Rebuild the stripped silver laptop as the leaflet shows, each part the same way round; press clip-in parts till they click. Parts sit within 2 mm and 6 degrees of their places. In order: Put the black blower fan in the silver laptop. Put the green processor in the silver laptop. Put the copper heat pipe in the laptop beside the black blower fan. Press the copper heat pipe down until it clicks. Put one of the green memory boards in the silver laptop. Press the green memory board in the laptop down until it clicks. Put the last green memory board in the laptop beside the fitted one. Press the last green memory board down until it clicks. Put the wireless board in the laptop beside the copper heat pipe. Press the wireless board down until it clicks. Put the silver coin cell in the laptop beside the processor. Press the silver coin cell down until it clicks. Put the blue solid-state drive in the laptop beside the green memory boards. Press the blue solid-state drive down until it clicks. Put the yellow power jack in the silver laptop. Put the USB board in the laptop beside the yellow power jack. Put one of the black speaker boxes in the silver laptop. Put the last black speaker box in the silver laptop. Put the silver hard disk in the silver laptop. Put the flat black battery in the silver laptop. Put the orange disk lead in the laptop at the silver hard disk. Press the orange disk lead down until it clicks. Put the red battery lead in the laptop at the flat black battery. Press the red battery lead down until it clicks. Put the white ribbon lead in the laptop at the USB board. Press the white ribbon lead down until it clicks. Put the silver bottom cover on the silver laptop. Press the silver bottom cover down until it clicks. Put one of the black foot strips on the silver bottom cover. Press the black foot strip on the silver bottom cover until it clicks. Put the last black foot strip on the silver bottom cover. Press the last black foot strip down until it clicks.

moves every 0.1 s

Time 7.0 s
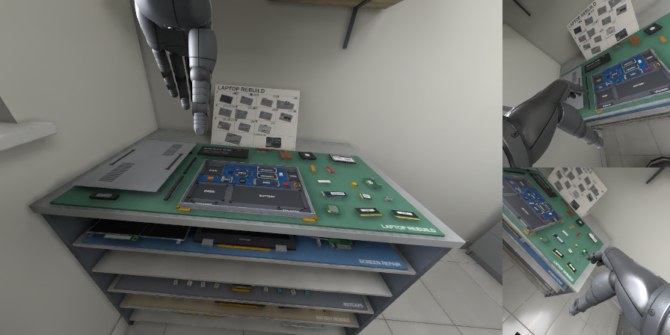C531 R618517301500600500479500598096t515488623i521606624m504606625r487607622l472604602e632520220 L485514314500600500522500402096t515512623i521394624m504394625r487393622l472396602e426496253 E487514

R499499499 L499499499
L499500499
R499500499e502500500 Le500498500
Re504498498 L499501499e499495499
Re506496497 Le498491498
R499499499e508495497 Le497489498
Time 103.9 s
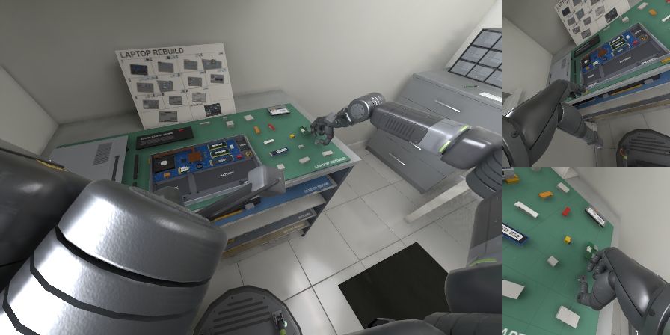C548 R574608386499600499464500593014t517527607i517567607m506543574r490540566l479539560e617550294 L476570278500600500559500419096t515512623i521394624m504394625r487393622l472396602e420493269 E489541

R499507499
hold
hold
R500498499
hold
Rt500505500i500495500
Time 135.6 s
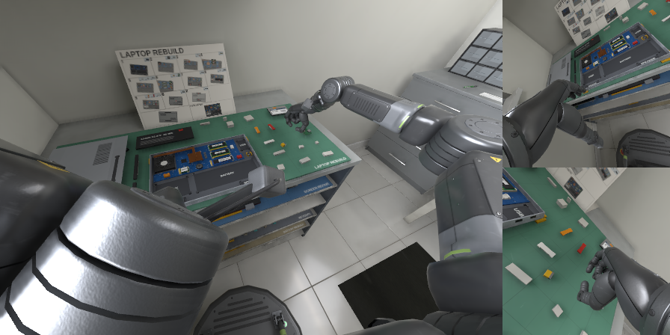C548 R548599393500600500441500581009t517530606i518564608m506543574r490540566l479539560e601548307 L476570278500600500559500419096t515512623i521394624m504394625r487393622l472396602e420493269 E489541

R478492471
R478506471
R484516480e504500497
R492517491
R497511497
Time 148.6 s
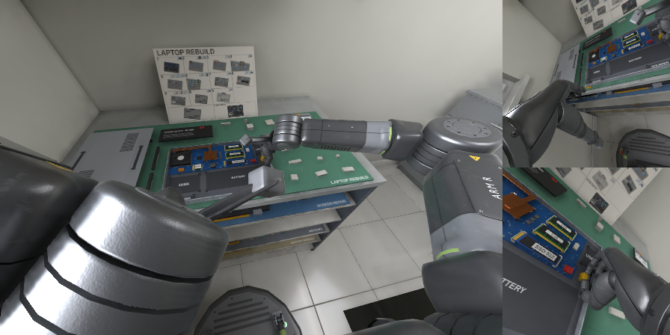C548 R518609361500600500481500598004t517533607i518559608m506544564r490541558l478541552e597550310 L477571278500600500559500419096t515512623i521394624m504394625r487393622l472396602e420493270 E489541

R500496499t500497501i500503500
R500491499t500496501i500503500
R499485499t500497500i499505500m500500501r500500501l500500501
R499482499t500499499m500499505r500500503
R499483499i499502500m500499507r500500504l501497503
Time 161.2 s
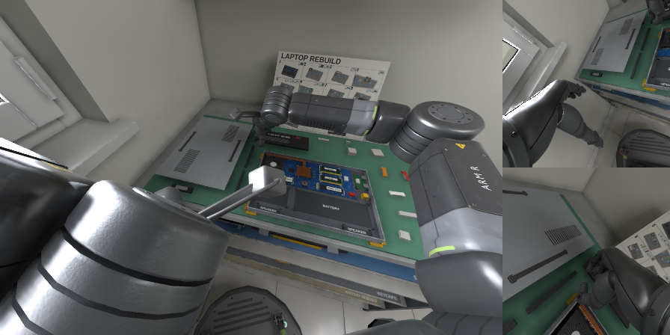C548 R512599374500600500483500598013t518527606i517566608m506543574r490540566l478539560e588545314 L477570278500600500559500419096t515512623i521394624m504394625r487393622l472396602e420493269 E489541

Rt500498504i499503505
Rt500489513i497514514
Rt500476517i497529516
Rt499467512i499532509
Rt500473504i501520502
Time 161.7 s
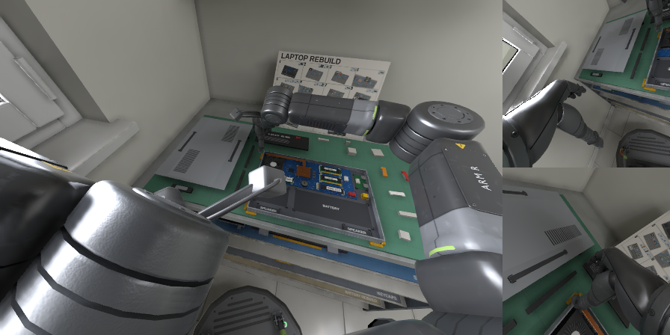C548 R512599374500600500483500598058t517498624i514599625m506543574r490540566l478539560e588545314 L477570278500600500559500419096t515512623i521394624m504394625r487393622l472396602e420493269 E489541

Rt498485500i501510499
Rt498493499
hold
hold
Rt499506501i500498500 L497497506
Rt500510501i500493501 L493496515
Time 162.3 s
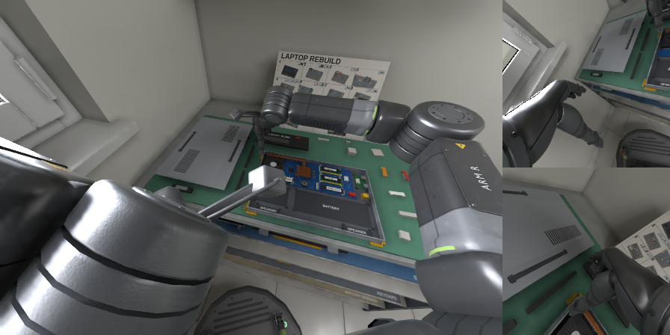C548 R512599374500600500483500598070t515489623i515604624m506543574r490540566l478539560e588545314 L476570279500600500559500419096t515512623i521394624m504394625r487393622l472396602e420493270 E489541

Rt500509501i500491501 L488496528
R498499499t500506500i500492501 L483497539
R495496496500498500500t500511501i500487502m500500499r500500499l501500499 L480499548
R490492492500495500500t500502500i500498500m499500500r501500500l501500500 L478500553
R481491484500489500500m500500501 L477500555
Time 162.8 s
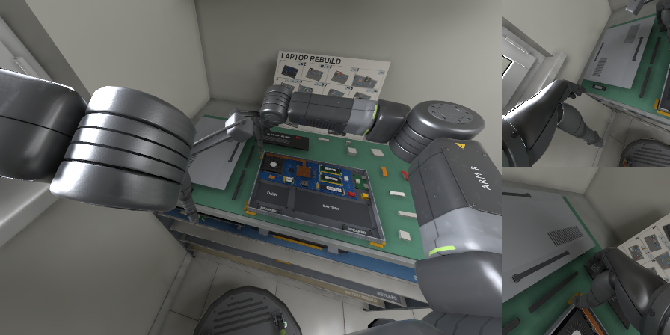C548 R511598373500600500481500598049t515503625i515590626m506544574r490540565l479539559e587545314 L470569296500600499559499419096t515512623i521394624m504394625r487393622l472396602e407503271 E489541

R472494477500485500500m500500501r500500501 L477499555e483516501
R463497470500480500500 L477499556e488514502
R458498467500477500500 L477499556e492514504
R456499465500476500500 L477500556e495515507
R456499465500476500500 L477499556e498513508
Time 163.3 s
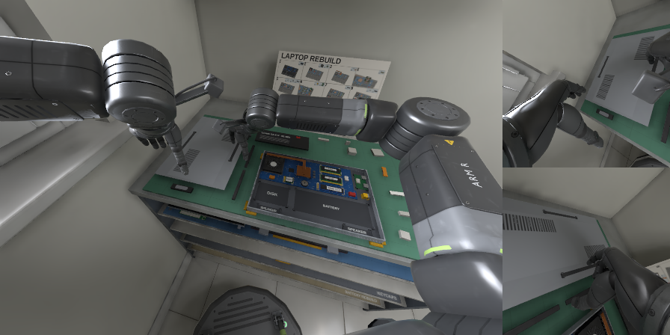C548 R493596359500600501449500586053t515500624i515594625m506543575r490540566l479539560e582544316 L458570327500600499559499419096t515512623i521394624m504394625r487393622l472396602e402510272 E489541

R456498465500476500500 L478499556e503512511
R456499465500476500500 L478499556501501500500e506512513
R456499465500476501500 L479499556e509513515
R457499465499476501500 L479499556e512514517
R457499466499477500500 L481499552e516512518
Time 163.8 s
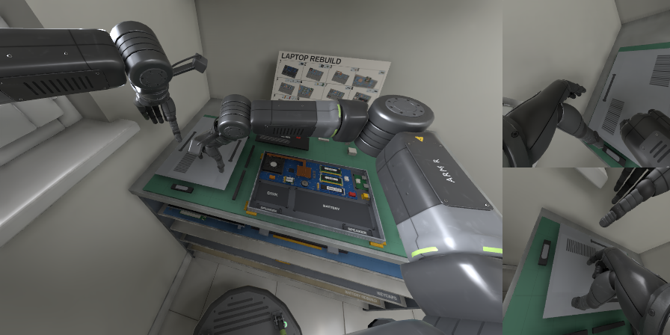C548 R471596342500600500418500558053t515500624i515594625m506543575r490540566l479539560e569545319 L447570355500600498559499419096t515512623i521394624m504394625r487393622l472396602e405517279 E489541

R457498466500477500500 L483498548
R461502468500478500500 L487498536
R466505472500481501500 L492498525
R476509480500487501500 L497497513
R487510488500493501500
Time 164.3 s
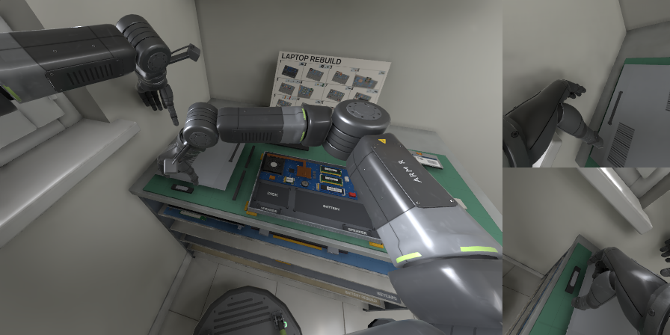C548 R452599328500600500404500527053t515500624i515594625m506543575r490540566l479539560e554548320 L440570372500600499559499419096t515512623i521394624m504394625r487393622l472396602e411521285 E489541

R496508495500497500500
Re498500500
hold
L501499499
hold
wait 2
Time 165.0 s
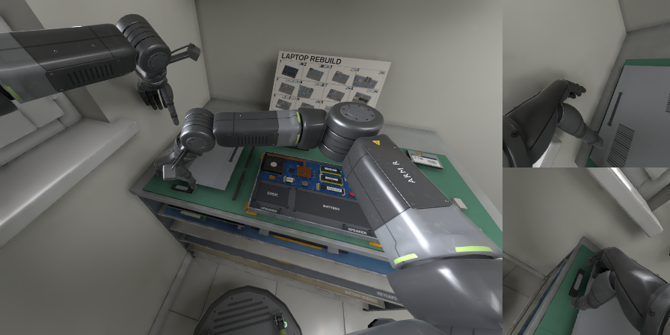C548 R451601327500600500403500524053t515500624i515594625m506543575r490540566l479539560e553549320 L440570372500600500558500419096t515512623i521394624m504394625r487393622l472396602e411521285 E489541

R502499499 L503498499
hold
hold
hold
R501506500
R500513500
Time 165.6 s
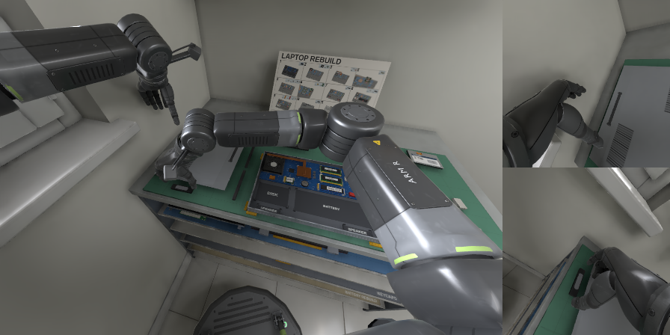C548 R451602327500600500403500524053t515500624i515594625m506543575r490540566l479539560e553550320 L441570372500600500559500419096t515512623i521394624m504394625r487393622l472396602e411521285 E489541

R500516500500499501500
R500513499
R501508500 L501499499
hold
hold
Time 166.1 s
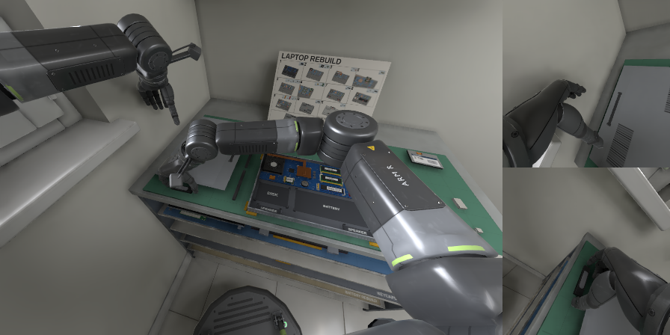C548 R451607327499600500403499523053t515500624i515594625m506543575r490540566l479539560e553553320 L441570372500600500559500419096t515512623i521394624m504394625r487393622l472396602e411521285 E489541

hold
R501499499t500506500i500494500
hold
Ri500494500
Rt500505500i500494500
Rt500505500i500494500
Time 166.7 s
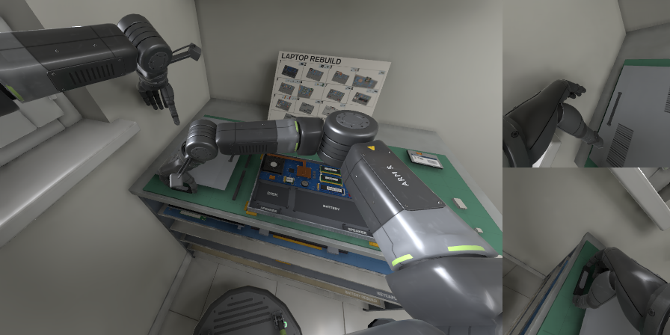C548 R451607327499600500403499523046t515505624i515587625m506543575r490540566l479539560e553553320 L441570372500600500558500419096t515512623i521394624m504394625r487393622l472396602e411521285 E489541

Rt500506500m500500499r500500499
Rt500512500i501490500m500500497r500500497l500500498
Rt500517500i501485500
Rt501516500m500500497r500500497l501500497
Rt501517499i501484499m500500497r500500497
Rm500500497r500500497l501500497
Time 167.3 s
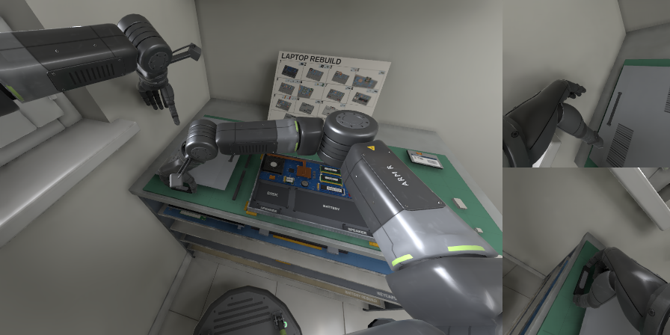C548 R451607327499600500403499523044t515506624i515586625m506544571r490540562l479539556e553553320 L441570372500600500558500419096t515512623i521394624m504394625r487393622l472396602e411521285 E489541

Rm500500497r500500497
hold
R501498499m500500497r500501497l500500498
R501492499
R502485499m500500497l500501498
R510477497
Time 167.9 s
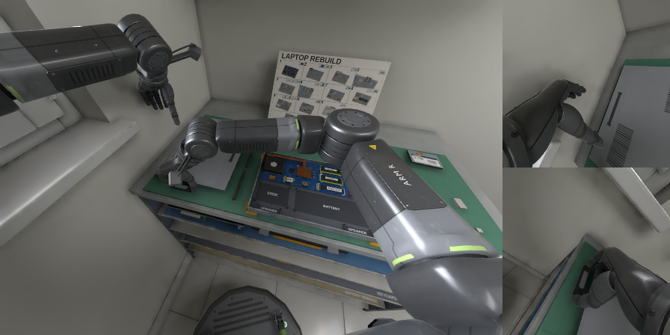C548 R451605327499600500403499523044t515506624i515586625m506544566r490540558l479540553e554552320 L441570372500600500558500419096t515512623i521394624m504394625r487393622l472396602e412521285 E489541

R521473494m500501498r499501499l500501499e520483500
R536478490500501500500e534484499
R547485486
R553494485m500501499r500501499l500501499
R555496485
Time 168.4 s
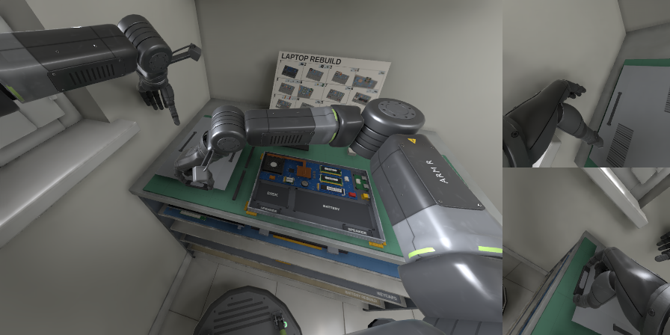C548 R469596323499600501403499524044t515506624i515586625m506545564r490541557l478541552e571547319 L441570372500600500558500419096t515512623i521394624m504394625r487393622l472396602e411521285 E489541

R554498485
R554498485e551499483
R554499484e551499479
R555499484500501499500e552499474
R555499485e552501469
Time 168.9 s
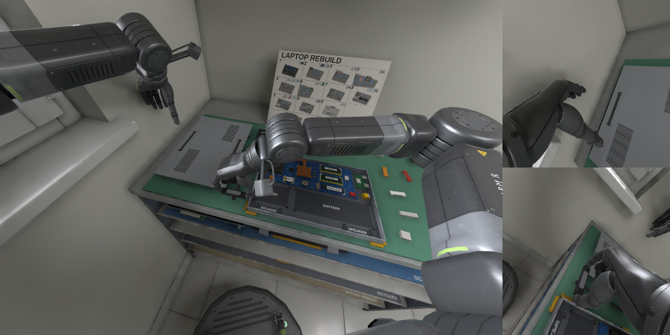C548 R493596316499600501403499524045t515506624i515586625m506545563r490542556l478542551e598546309 L441570372500600500559499419096t515512623i521394624m504394625r487393622l472396602e411521285 E489541

R552500485
R547504486499500499500
R540509488
R525513493
R512514496
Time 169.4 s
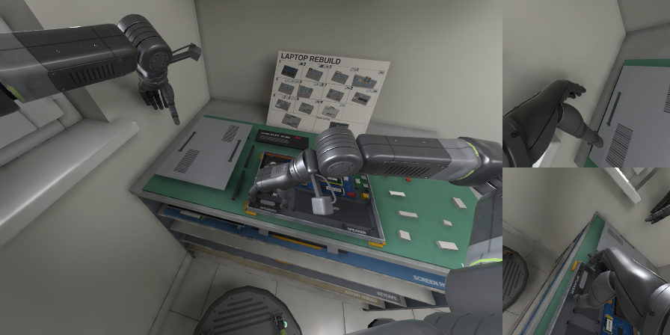C548 R516599309499600500403499526045t515506624i515586625m506545563r490542556l478542551e617549293 L441570372500600500558500419096t515512623i521394624m504394625r487393622l472396602e411521285 E489541

R503510499
hold
hold
hold
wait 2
R498499499
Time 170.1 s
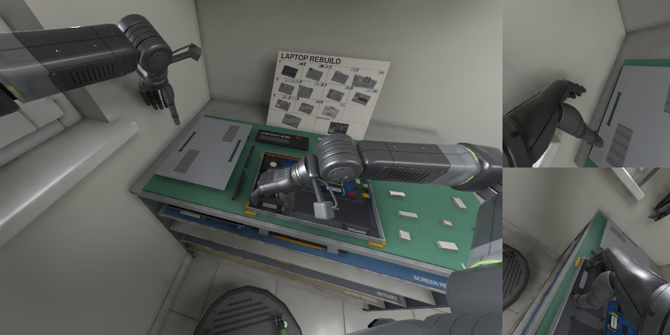C548 R518602309500600500403500525045t515506624i515586625m506545563r490542556l478542551e618551293 L441570372500600500558500419096t515512623i521394624m504394625r487393622l472396602e411521285 E489541

hold
hold
R499499499
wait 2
R499500499
R499501499
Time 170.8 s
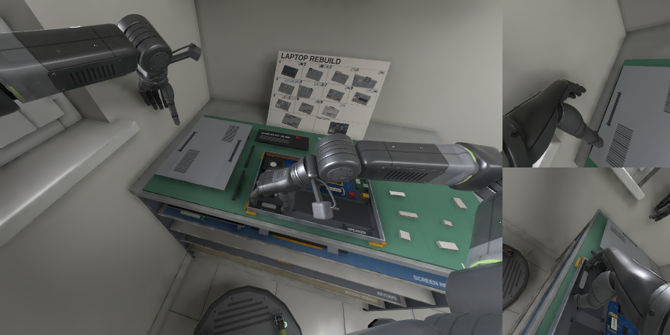C548 R517602309500600500403500525045t515506624i515586625m506545563r490542556l478542551e618551293 L441570372500600500558500419096t515512623i521394624m504394625r487393622l472396602e411521285 E489541

R499504499500501500500
R499505499
R500505498
R500503499
hold
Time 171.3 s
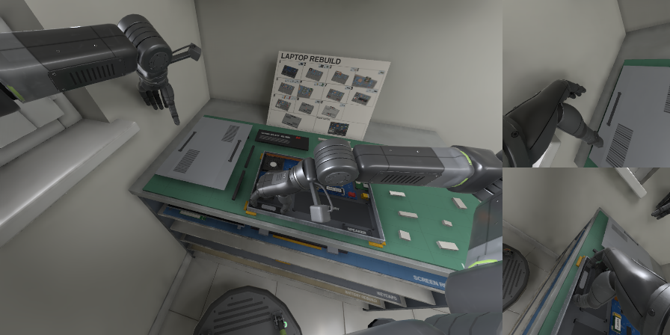C548 R517605309500600500404500526045t515506624i515586625m506545563r490542556l478542551e618552293 L441570372500600500558500419096t515512623i521394624m504394625r487393622l472396602e411521285 E489541

R499500499
hold
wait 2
R500500499t501508500i500492500
Rt500501500i500499500
R500499499t500499500i500501500
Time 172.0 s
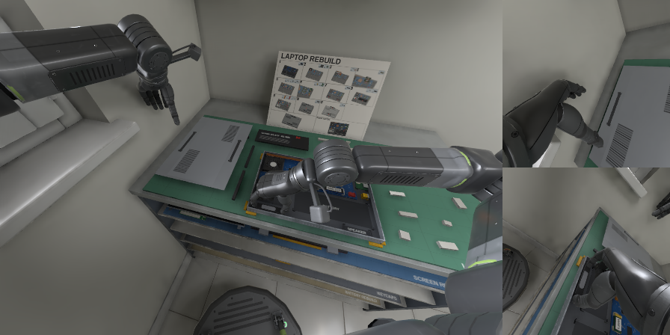C548 R517605309500600500403500526046t515505624i515587625m506545563r490542556l478542551e618552293 L441570372500600500558500419096t515512623i521394624m504394625r487393622l472396602e411521285 E489541

R499497499t500498500i500501500
R499494499t500498500i500502500
R499490499t500498500i500503500
R500485499t500495500i500506500m500499504r500499504l500499501
R500483499t500496500m500498507l501498505
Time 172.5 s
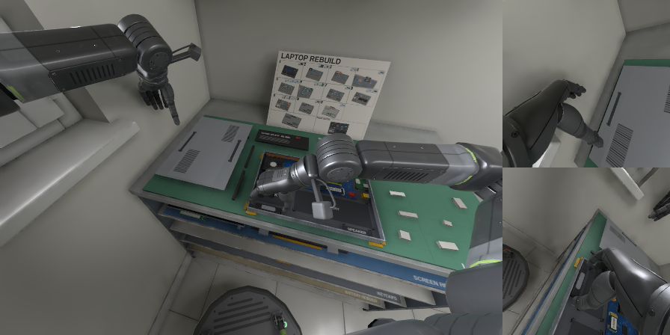C548 R517602309500600500404500526051t515502624i515591625m506545564r490542557l478541551e618551293 L441570372500600500558500419096t515512623i521394624m504394625r487393622l472396602e411521285 E489541

R499484498t500498500m500498507r500497504l500499504
R499488499m500500506r500499505l500499503
R499493499m500500504l500500502
Rm500500503r500501503
Rm500500502r500500502l501500502
Rr500500502
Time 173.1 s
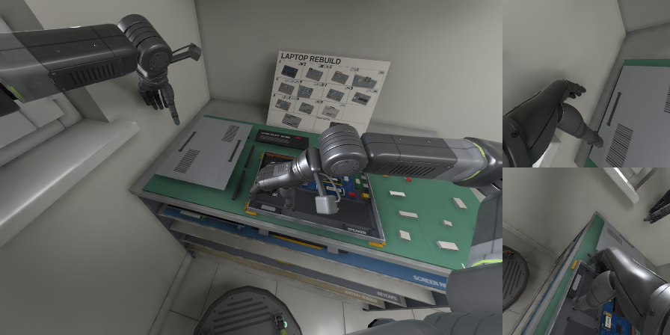C548 R517597309500600500404500526054t515500624i515594625m506543574r490540565l479540557e618549293 L441570372500600500558500419096t515512623i521394624m504394625r487393622l472396602e411521285 E489541

Rl500500502
Rt505502501i501503500m500500501
Rt530518500i502514496m500499515r500499505l500500502
Rt553546488i507534486m498529546r498509534l500499513
Rt551570469i509541477m497581544r494550554l493520540
Rt520579455i509531479m499602514r493594532l482563538
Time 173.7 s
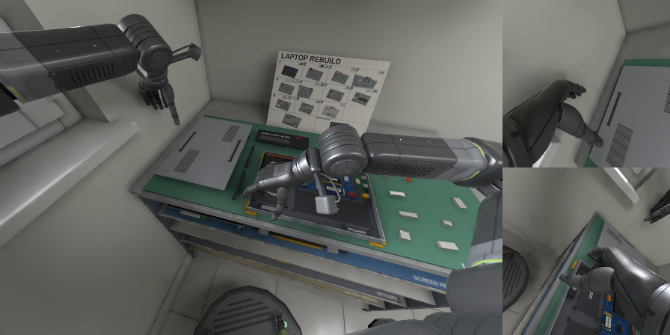C548 R517597309500600500404500526043t568541614i521626613m504572621r488549602l479540576e618549293 L441570372500600500558500419096t515512623i521394624m504394625r487393622l472396602e411521285 E489541

Rt489563459m501577486r493595496l481581511
Ri503506494r498558477l486558490
Rt491511493i500498502m500507494r500518486l496521488
R500499499t496495505i494477518m499479512r501495504
Rt494479512i490445528m499431515r503451521l502483510
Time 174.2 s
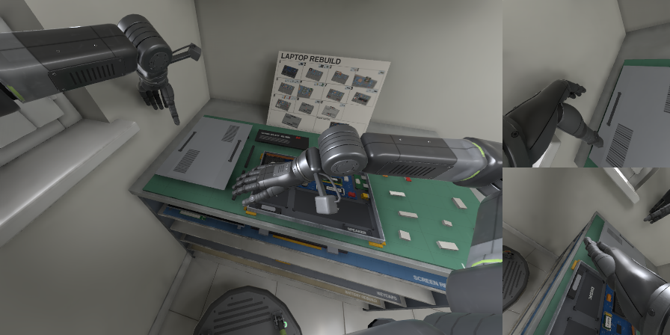C548 R517597309500600500403500526024t560600577i525635606m504643612r482641601l459616591e618549293 L441570372500600500558500419096t515512623i521394624m504394625r487393622l472396602e411521285 E489541

Rt483466512i493421521m501404482r506410501l511441507
Rt471457502i498429506m503423455r507411462l517426478
Rt472462496i500459497m502465455r505448451l514445459
Rt480475496i500486497m501493478
Rt491490496i500497499m500499492l503498485
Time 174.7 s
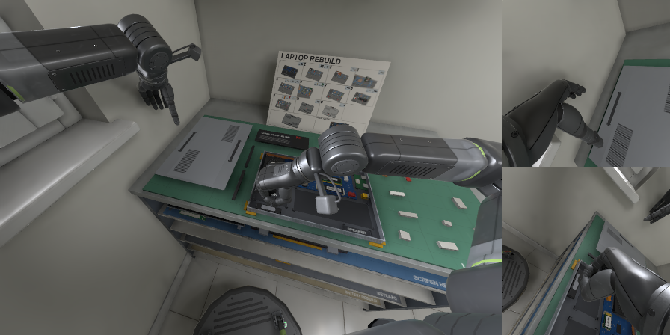C548 R517597309500600500404500526000t529548586i517548625m506544577r490540573l477539565e618549293 L441570372500600500558500419096t515512623i521394624m504394625r487393622l472396602e411521285 E489541

Rt493497496r500500494l501500495
R498498503501501501500t497498497i500498499e498497501
R497496510501502501500r500501496e499497502
R494495522501505502500t499499498e496496505
R491496535501508503500t499500499i500499500
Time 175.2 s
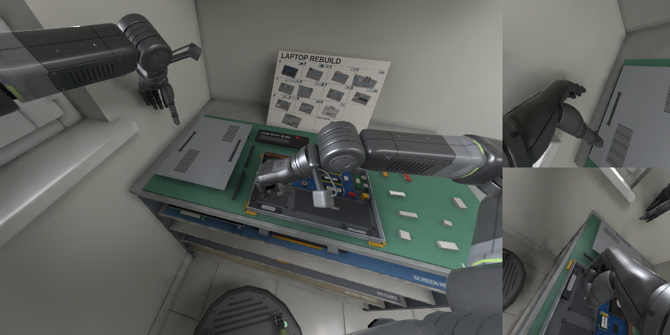C548 R516596313498600501404498529000t522544581i517548624m506543574r490540566l477539560e617548294 L441570372500600500558500419096t515512623i521394624m504394625r487393622l472396602e411521285 E489541

R489498547501511504500i500498500
R487499554502512505500i500499500
R486499557503513505500i500501500
R486499557503514505500
R486499558503514505500e478502518 L499498498501500500500
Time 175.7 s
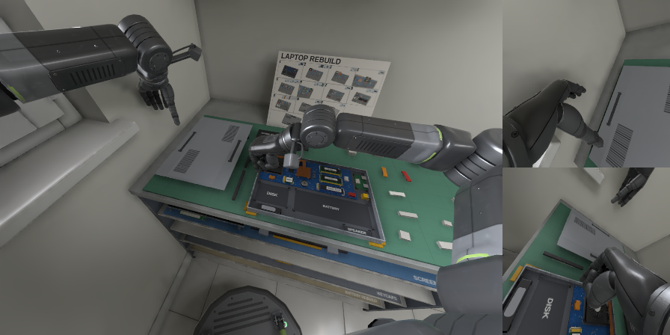C548 R511596337492600504412491546000t521544580i517547624m506543574r490541566l477539560e609550301 L441570372500600500558500419096t515512623i521394624m504394625r487393622l472396602e411521285 E489541

R486499558504514505500i500502501e476501518
R486499558504514504500i500502501e474502518 L499499499
R486498558504514504500e472504518
R485499558505514504500e469505518
R485499558505514504500e467506517
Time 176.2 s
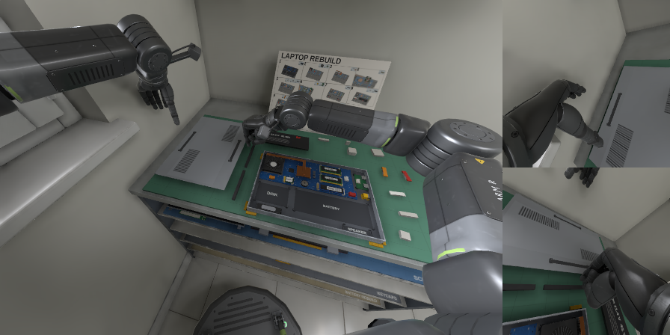C548 R503596370486598512428482566000t521544580i518548625m506543574r490541566l477539560e597551310 L441570372500600500558500419096t515512623i521394624m504394625r487393622l472396602e411521285 E489541

R485498558505514504500e465506516
R486499558505514504500e461506516
R485499557505514504500e458506515
R485499557506514503500e453506513
R485500556506514503500e448507511
